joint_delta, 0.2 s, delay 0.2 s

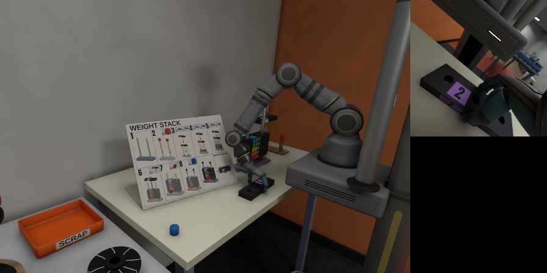R joints -15 51 19 103 -1 63 -142, 291 171 15, 0 -15 -99, -100 3 0, 48, tips 13 9 105, 18 68 105, 4 71 105. Torso joints 589. Base. Camera -185 1040 515, 63 -72 -30, -74 -67 5

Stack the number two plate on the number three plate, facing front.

R509459511518507523503485t503540488i499473493m500482496 B500500500
